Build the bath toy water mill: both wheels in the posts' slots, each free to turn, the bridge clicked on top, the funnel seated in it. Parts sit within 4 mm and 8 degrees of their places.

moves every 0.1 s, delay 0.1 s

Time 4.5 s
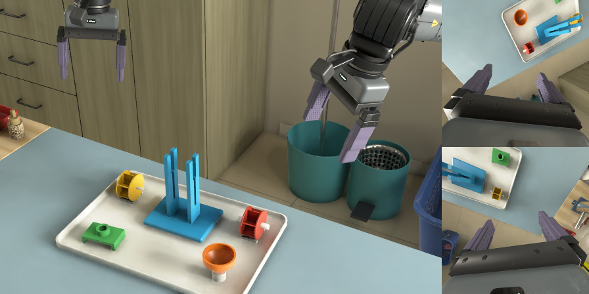C533 R437632514491599489401490490094e465537587 L541629454475597508457482589094e629597487

hold
R502503500499501500500 L504500498
R504509500497503499500 L511500494
R509519499494506498500 L522500489
R514529499491510498500 L532500484
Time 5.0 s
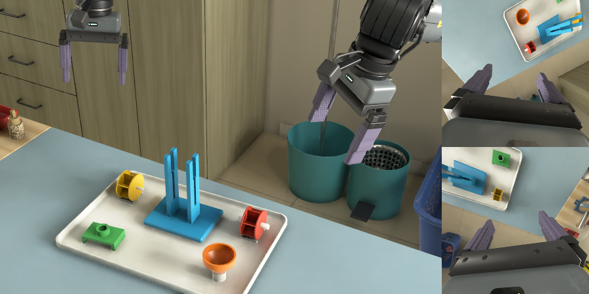C533 R439636514492598485401491495094e466537589 L546628452475596508458482589094e632598487

R518536498489512498500 L538500480
R518539498488513498500 L539501479
R517540498487514499500 L539501479
R518540499486514500500 L539501479
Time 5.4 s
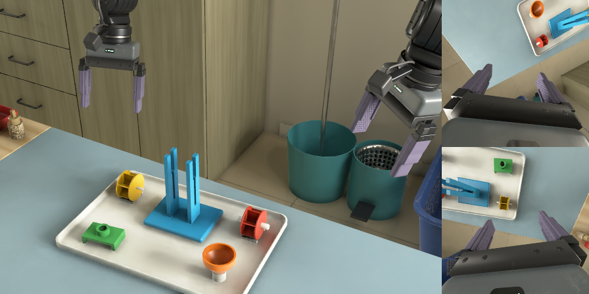C533 R446650514491595472401494513094e469541593 L561628444475596508458482589094e640599488

R519540499486513501500e528534515 L540501479
R518540498487513502500 L539500479
R516538499488513502500 L538500479
R514533499489511502500 L535500481
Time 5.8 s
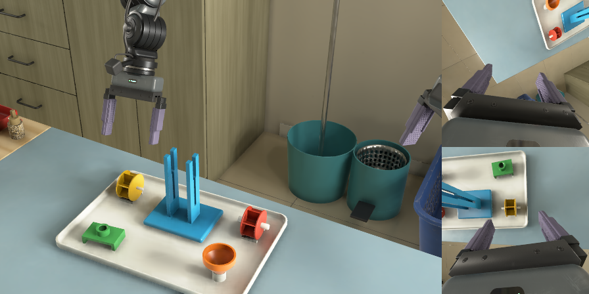C533 R454670513482587455407499536094e484559599 L581629434475596508458482589094e648599491

R510525500491508503500 L528500485
R507517500495506502500 L519501490
R503508499497503501500 L509500495
R500502499 L502500498
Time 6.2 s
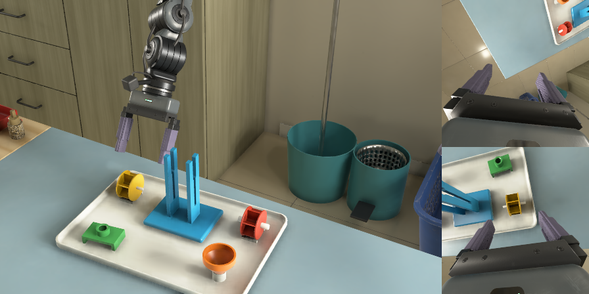C533 R458678513475582449410500544094e491567600 L590629429475596508458482589094e650599492

hold
hold
hold
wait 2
R499506498500500500462
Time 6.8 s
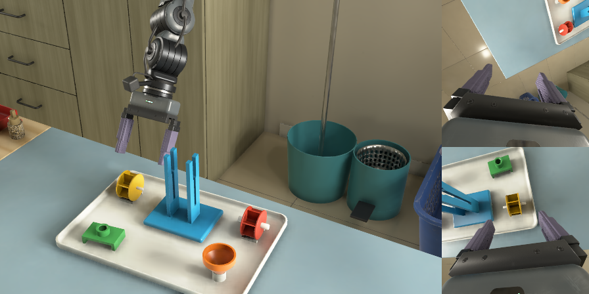C533 R457678513475582449410500544094e491567600 L590629429475597508457482589094e650599492

R498513496
R498518494
R497521493
R497518495
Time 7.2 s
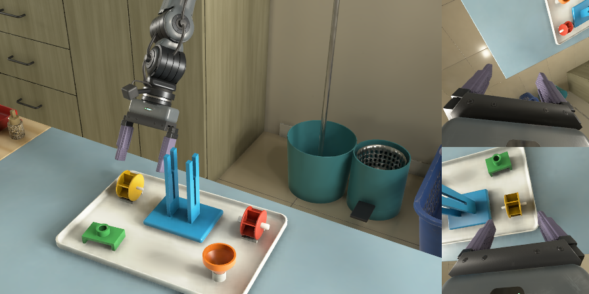C533 R457684511475582448410500544075e493573594 L590629429475597508457482589094e650599492

R499512496500499500500
R500506499
hold
R499500500
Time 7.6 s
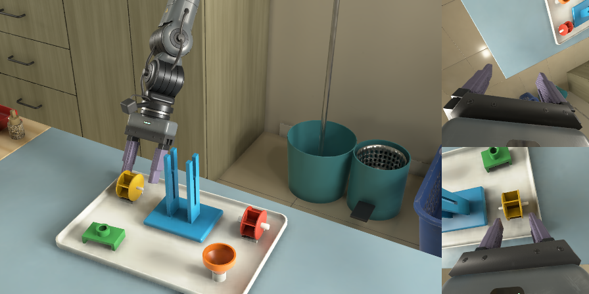C533 R456689510476582448410500543056e494575592 L590629429475597508457482589094e650599492

R499500500500500500460
R500500500500500500460
R500500500500500500460
R500500500500500500460
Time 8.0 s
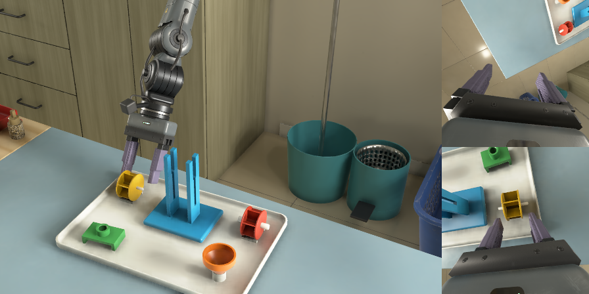C533 R456689510476582448410500543050e494575592 L590629429475597508457482589094e650599492

R500499500500500500464
hold
R500500500
hold
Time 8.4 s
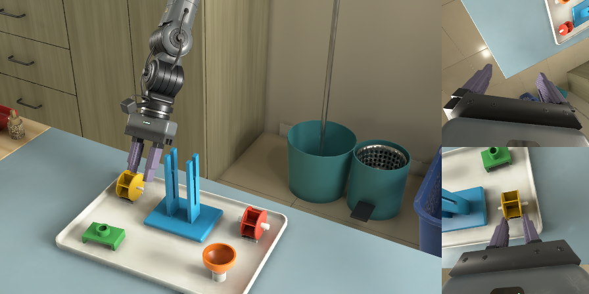C533 R456689510476582448410500543031e494575592 L590629429475597508457482589094e650599492

hold
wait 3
R500493500
R500484500
R502470498e494484517
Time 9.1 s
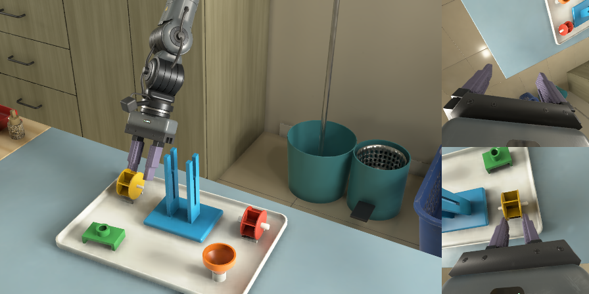C533 R456686509476582448410500543031e494574592 L590629429475597508457482589094e650599492

R507459495
R513454491499500501500
R517453488
R521454485498500500500
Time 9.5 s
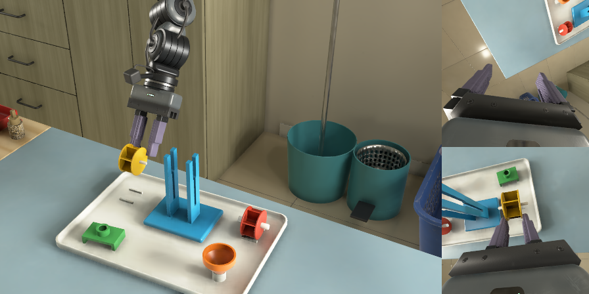C533 R460668507475581448410500543031e490565600 L589629429475596508458482589094e650599491

R523455483498499500500
R528461480498499501500
R533469477e504502502
R535484477498500500500e512516499
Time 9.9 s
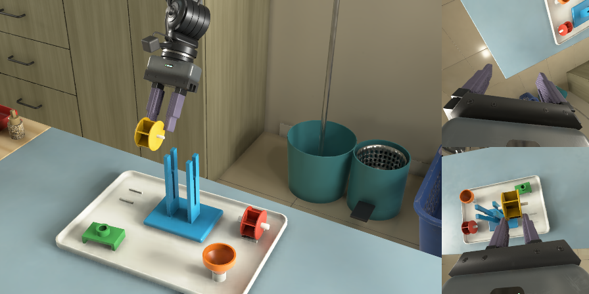C533 R473649498474580446409500542031e487557604 L589629429475596508457482589094e650599491

R531496479e515522495
R522500484e513519495
R514500490
R506501496
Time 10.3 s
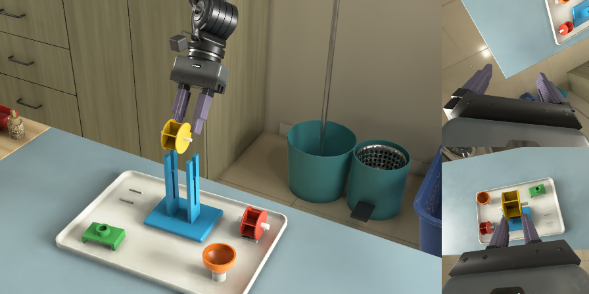C533 R483648491474579445409501543031e491564603 L590629429475597508457482589094e651599491

R501500499
hold
hold
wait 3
R500507501499499501500
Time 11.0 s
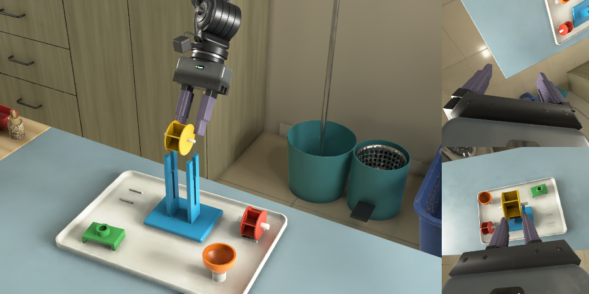C533 R484648490474579444409501542031e492565602 L590629429475597508457482589094e650599492

R501515501
R501520500
R500523500
R500526500
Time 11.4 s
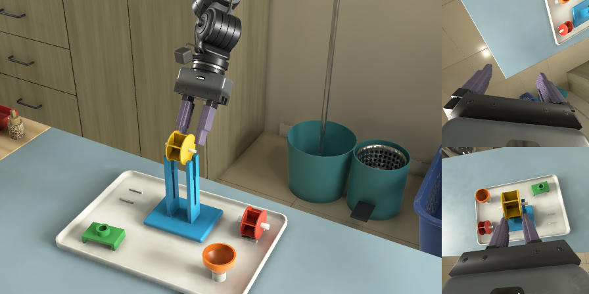C533 R484656491474578444409500542031e495569601 L590629429475597508457482589094e651599491

R500528500
R500529500
R500529500
R500529501
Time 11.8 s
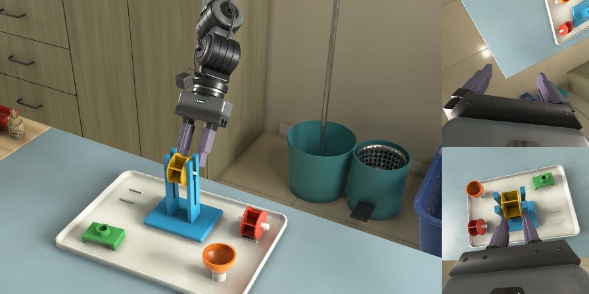C533 R484669491474578444409500542031e499575597 L590629429475597508457482589094e651599491

R500529501
R500526500
R500523500
R500517500e509510492
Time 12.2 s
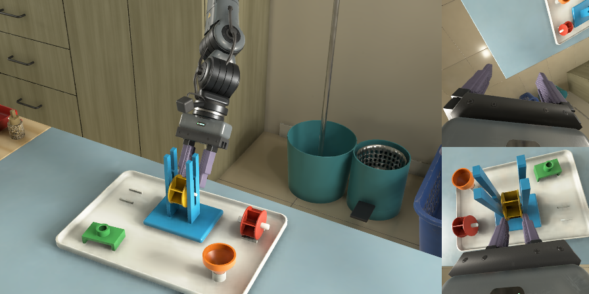C533 R484681491474578444409500542031e503581592 L590629429475597508457482589094e651599491

R500512500501500500517
hold
hold
R500500500
